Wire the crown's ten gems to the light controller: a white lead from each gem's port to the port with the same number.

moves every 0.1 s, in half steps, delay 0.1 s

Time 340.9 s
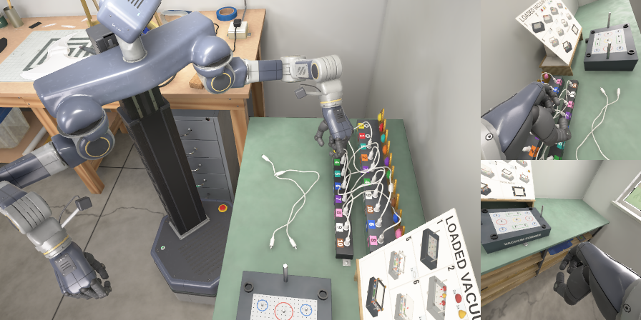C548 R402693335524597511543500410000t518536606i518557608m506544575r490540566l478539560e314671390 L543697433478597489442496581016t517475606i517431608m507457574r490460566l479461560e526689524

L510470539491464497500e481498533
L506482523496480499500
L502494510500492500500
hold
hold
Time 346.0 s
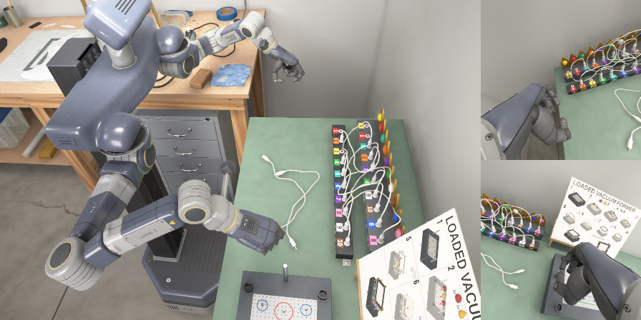C548 R494693359509597525594500467000t518536606i518557608m506544575r490540566l478539560e393671336 L522701507496597474400495495016t517475606i517431608m507457574r490460566l479461560e459687578

L491534384499490504500e594492446
L491534386498490502500e593496436
L491534384496490501500e587500427
L491534384494490501500e582502417
L491532384494490499500
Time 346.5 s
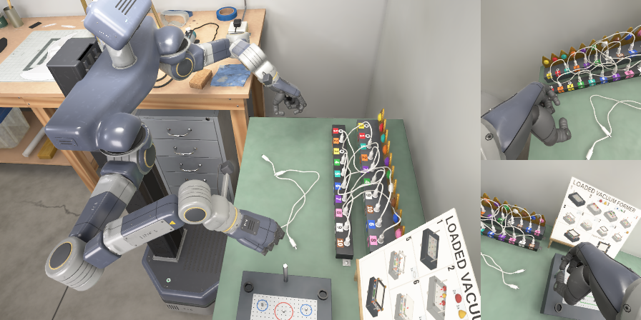C548 R494693359509597525594500467000t518536606i518557608m506544575r490540566l478539560e393671336 L520710475496596472401492486016t517475606i517431608m507457574r490460566l479461560e483686559

L489534386495490497500
L489534386495490495500e555510393
L489534386493490493500e543510391
L489534386490490491500e531514391
L487534387488488492500e520518389
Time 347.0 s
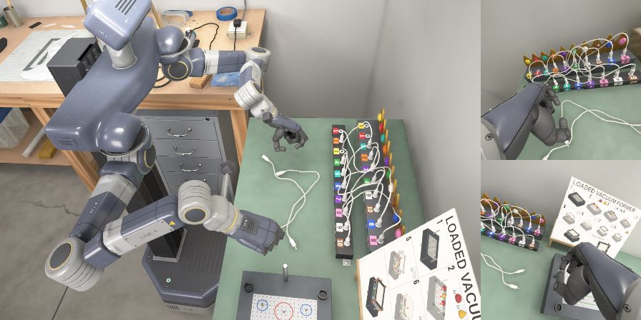C548 R494693359509597525594500467000t518536606i518557608m506544575r490540566l478539560e393671336 L518720443504594466403495477016t517475606i517431608m507457574r490460566l479461560e497689530

L487534387488488492500e512516389
L489534386488488492500e502514388
L489536386488488492500e492512390
L488538391489488494500e482514393
L488548394489490494500e473518401
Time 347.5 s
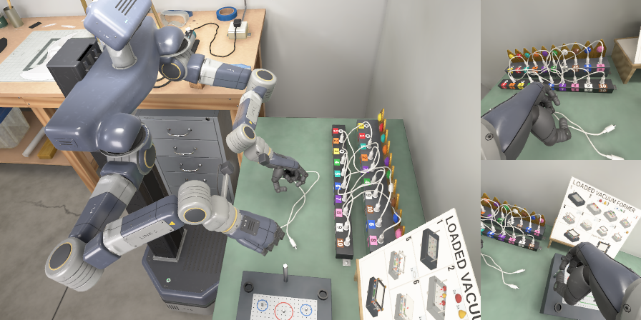C548 R494693359509597525594500466000t518536606i518557608m506544575r490540566l478539560e393671336 L515730411514590459406499466016t517475606i517431608m507457574r490460566l479461560e496693499

L492562402489492494500e465522411
L492574418491494495500e461522425
L493580436495496497500e461522438
L496574454e466520453
L499560468e472516466
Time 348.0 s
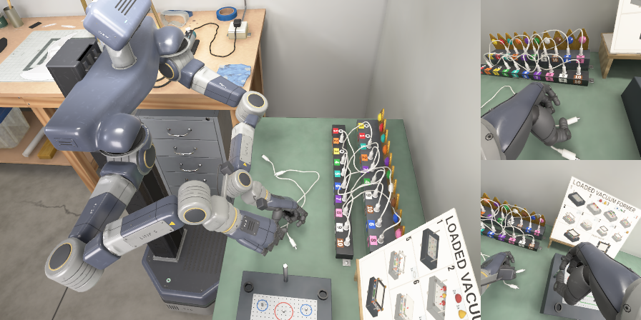C548 R494693359509597525594500467000t518536606i518557608m506544575r490540566l478539560e393671336 L514750390520587455408501461016t517475606i517431608m507457574r490460566l479461560e486698479

L499532484498500500500e483508481
L499510496
L498500502
hold
hold
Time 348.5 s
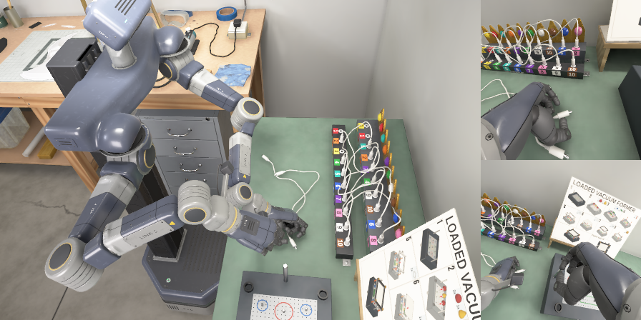C548 R494693359509597525594500467000t518536606i518557608m506544575r490540566l478539560e393671336 L514754387520587454408500461016t517475606i517431608m507457574r490460566l479461560e484699477

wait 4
L501498504
hold
hold
hold
L498512502t501495500i501505500
L499524504
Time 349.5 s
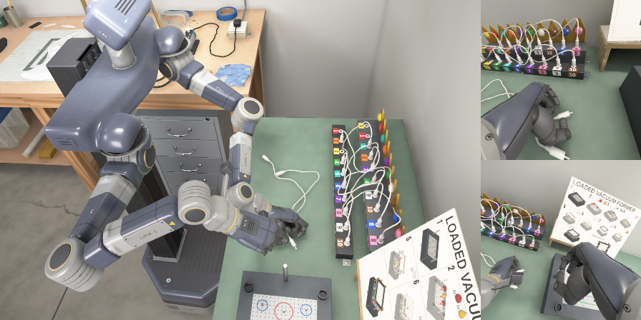C548 R494693359509597525594500467000t518536606i518557608m506544575r490540566l478539560e393671336 L514754387520587454408500461016t517475606i517431608m507457574r490460566l479461560e484700477

L499522504t500496500i501505500
L498514502i501505500
Li500505500
Lt500498500i500505500
Lt500497500i500505500
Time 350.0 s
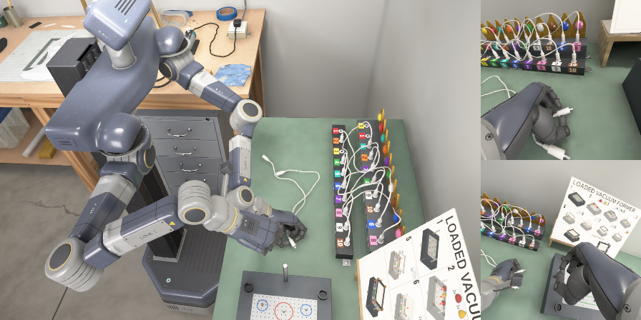C548 R494693359509597525594500467000t518536606i518557608m506544575r490540566l478539560e393671336 L514759388520587454408500461007t517470606i518439608m507457574r490460566l479461560e483701477

Lt500496500i501505500
Lt500496500i501505500
Lt500501500i500501500
Lt501496498i501505497m500500499r500500499l500500499
Lt501491495i502509494m500500497r500500497l500500497
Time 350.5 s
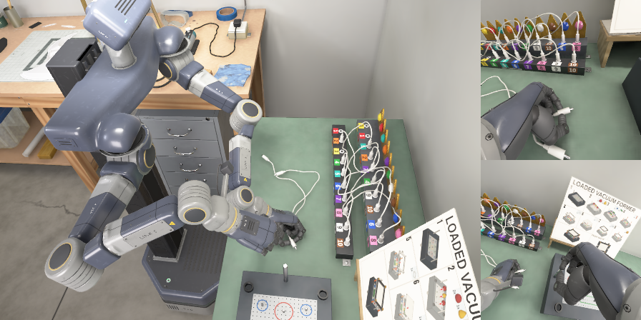C548 R494693359509597525594500467000t518536606i518557608m506544575r490540566l478539560e393671336 L514759388520587454408500461003t517468607i519444609m507457574r490460566l479461560e483701477

L498494502t501487494i502512493l501500497
L498484502m500500497r500500497l501499497
L498470502t501488494m500500497r500500497l501499497
L498460502i500512493m500500497r500500497
L498454502t501492496i498509495m500500497r500500497l500500498e514478500
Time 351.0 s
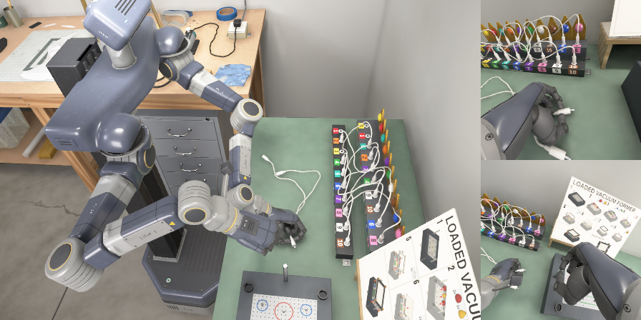C548 R494693359509596525594500467000t518536606i518557608m506544575r490540566l478539560e393671336 L514755388520587454408500461000t517466607i522445608m507456570r490460561l479460555e484700478

L498454502t501495497i499506496m500500497r500500497l500500498
L500460502m500500497l500500498
L500470502m500500497r500499498l500499498
L498482502m500500497
Lt500494497i501507496m500499498
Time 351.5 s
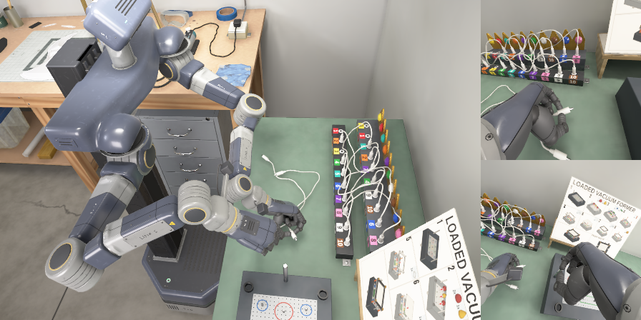C548 R494693359509597525594500467000t518536606i518557608m506544575r490540566l478539560e393671336 L514745388519587454408500461000t518466606i519445608m507456565r491459558l479460552e487696478

Lr499499499l500499499
Lm500499499
L498498500r499499499
Li502508496r500498499
L501496506502502500500t501493497
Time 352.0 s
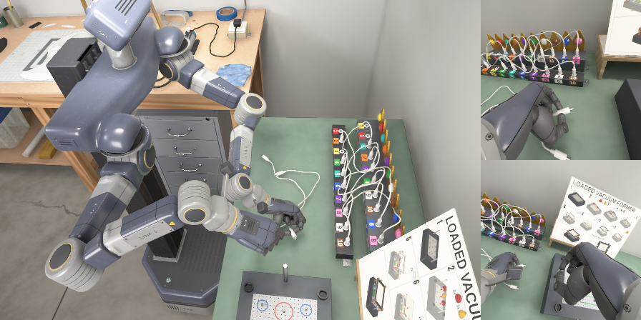C548 R494693359509597525594500467000t518536606i518557608m506544575r490540566l478539560e393671336 L514745388520587454408500461001t517466606i519445608m507455563r490458556l478458551e487696478

L512484533516516497500
L521472563532532495500t501493496e538478555
L529464586541542491500t501492496i501509495e547464575
L532460596545548488500e547456585
L531458598546550486500e541452590
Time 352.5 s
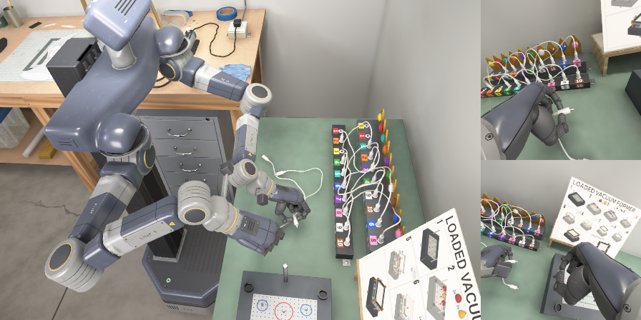C548 R494693359509596525594500467000t518536606i518557608m506544575r490540566l478539560e393671336 L519739403515595472402512486001t517466607i521445609m507455563r490457556l478458551e496689494

L528460597544552485500t501490495i500510494e534446594
L528460597542552483500i499511493e524444597
L531460598541552481500t501489494i499511493e515440601
L529462599539552479500t503489494e506434607
L529462601537552478500t504492495i495506496e492436613
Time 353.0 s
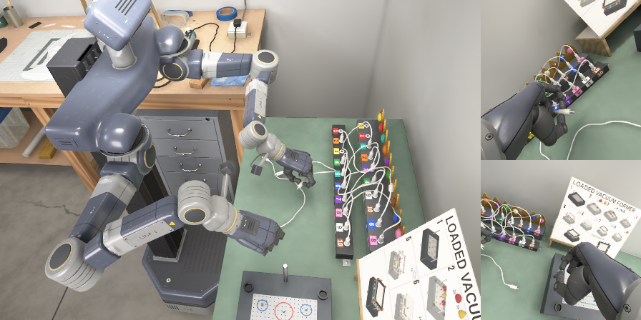C548 R494693359509596525594500467000t518536606i518557608m506544575r490540566l478539560e393671336 L528728430525597502412522541000t515466607i524447608m507455563r490457556l478458551e502673521

L530462605535552476500t504495497i496505497e479434619
L534464606532552474500e463428620
L548476606530550473500t502494497e451436610
L563486601528544471500e447448596
L577498595524538472500t501493496i502507496e451468573
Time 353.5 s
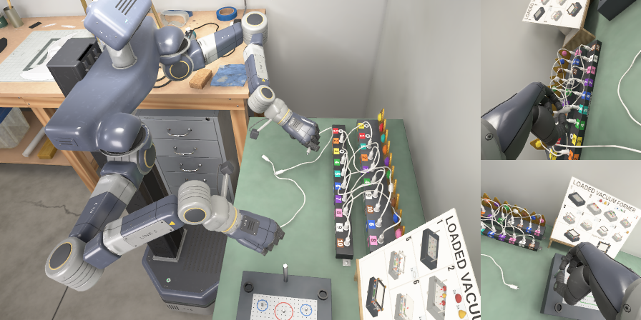C548 R494693359509596525594500467000t518536606i518557608m506544575r490540566l478539560e393671336 L540719458552585512447520582001t518466606i519445608m507455563r490457556l478458551e492656551

L586506589521534470500t501492496i502508495e457486560
L590510588519532468500t501490495i502510494
L587510587519530468500i501511493
L587510587519528468500t501488494i502512493
L589512582519526466500
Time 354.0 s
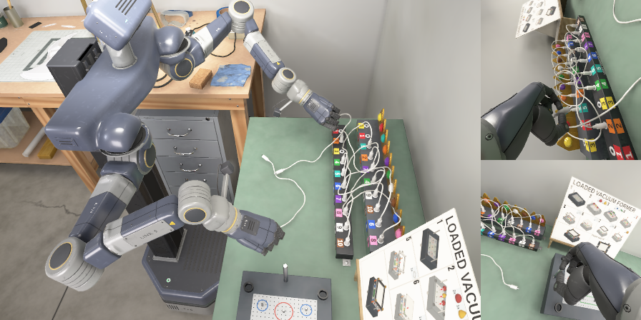C548 R494693359509597525594500467000t518536606i518557608m506544575r490540566l478539560e393671336 L565721482577563508480512597001t518466606i522445609m507455563r490457556l478458551e482659564

L593518572517520469500
L592528556514514475500
L582534527507506483500
L568536505500500488500
L546538494
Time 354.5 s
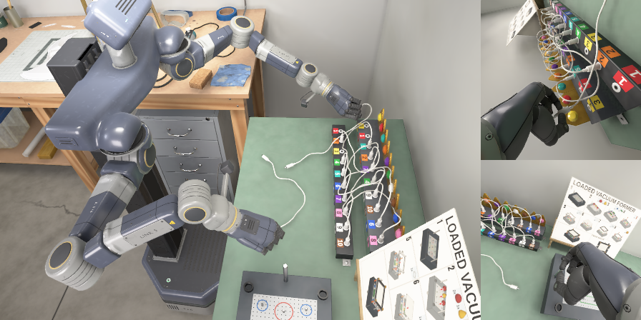C548 R494693359509597525594500467000t518536606i518557608m506544575r490540566l478539560e393671336 L590727497590544503495503600001t518466606i519445609m507455563r490457556l478458551e484679561

L526536496
L510524498
L502512500
L498506500
hold
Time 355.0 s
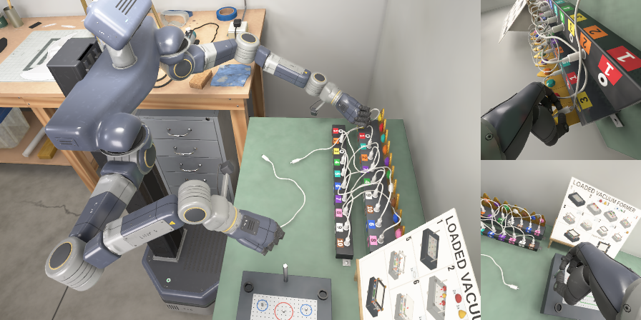C548 R494693359509597525594500467000t518536606i518557608m506544575r490540566l478539560e392671336 L596734496591542503495503600000t518466606i519445609m507455563r490457556l478458551e485686556

L498500500
hold
hold
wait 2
L503500504
L507500505
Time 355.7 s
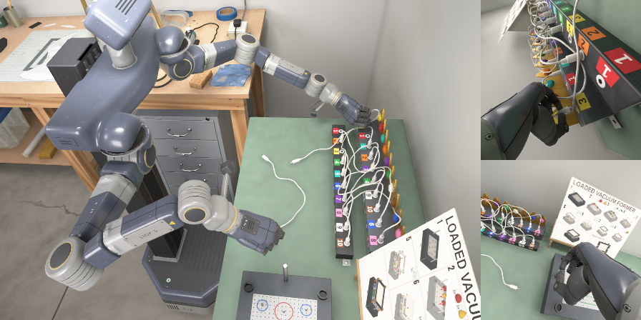C548 R494693359509597525594500467000t518536606i518557608m506544575r490540566l478539560e393671336 L596735496591542503495504600000t518466606i519445609m507455563r490457556l478458551e486686556

L505502503
hold
L498502500
L498504502
L498506502
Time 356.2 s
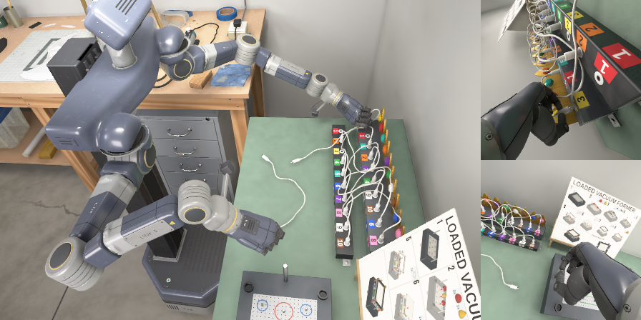C548 R494693359509597525594500467000t518536606i518557608m506544575r490540566l478539560e393671336 L597736496591542503495504600000t518466606i519445609m507455563r490457556l478458551e486687555

L500506500
L498506500
L498504500
hold
hold
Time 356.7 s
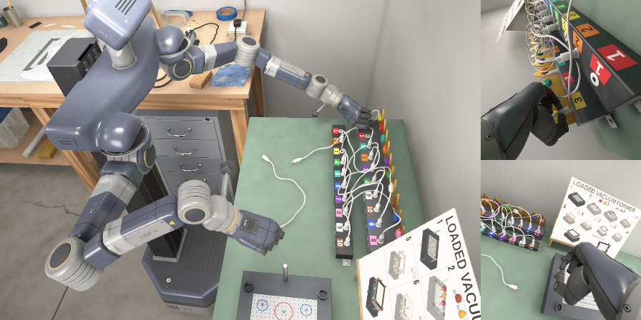C548 R494693359509597525594500467000t518536606i518557608m506544575r490540566l478539560e393671336 L597737496591542503495504600000t518466606i519445609m507455563r490457556l478458551e486688555

hold
L494504499t502482490i504517488
L489504498t502480489i504519487
L489508498
L492510499t503480488i504519486
